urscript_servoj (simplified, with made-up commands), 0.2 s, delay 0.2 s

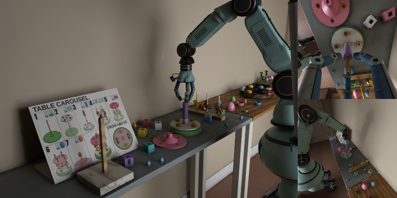R joints 5 18 105 1 48 48, 452 -43 977, 0 0 -100, 59 -81 0, 35, tips 0 -25 146, 22 13 147, -22 13 147. Torso joints 265. Base. Camera -99 1247 1354, 50 -83 -26, -86 -51 -2
servoj([0.0948, 0.3099, 1.8413, 0.0235, 0.8448, 0.8350])
rq_move(192)
set_thumb([0.000, -0.025, 0.146])
set_index([0.022, 0.013, 0.147])
set_middle([-0.022, 0.013, 0.147])
set_torso([0.265])
set_base([0.000, 0.000, 0.0000])

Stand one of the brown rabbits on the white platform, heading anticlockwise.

servoj([0.0993, 0.2217, 1.7954, 0.0088, 0.9695, 0.8544])
